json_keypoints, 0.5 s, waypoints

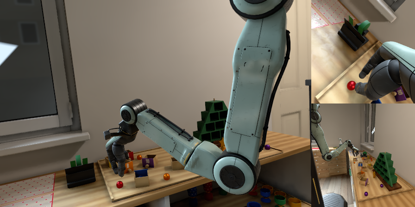R 531 -233 72, 0 -1 -100, 71 -70 1, 4, tips 19 40 148, 21 72 151, 8 52 89, -13 48 80. Base. Camera 256 514 391, 15 -98 -10, -99 -14 -10
{"arm": {"points": [530.0, -232.2, 191.6, 522.0, -224.8, 71.5, 539.0, -241.5, 71.7], "thumb": [19.4, 39.5, 148.4], "index": [21.3, 72.5, 150.6], "middle": [7.9, 52.4, 89.3], "ring": [-13.4, 48.5, 79.8]}, "base": [0.0, 0.0, 0.000]}

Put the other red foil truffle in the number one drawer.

{"arm": {"points": [530.1, -230.9, 178.1, 520.3, -221.5, 58.1, 539.8, -240.7, 58.1], "thumb": [19.4, 35.5, 148.4], "index": [20.3, 76.5, 149.6], "middle": [7.8, 52.6, 90.0], "ring": [-13.4, 48.8, 79.4]}, "base": [-0.2, 0.0, 0.000]}
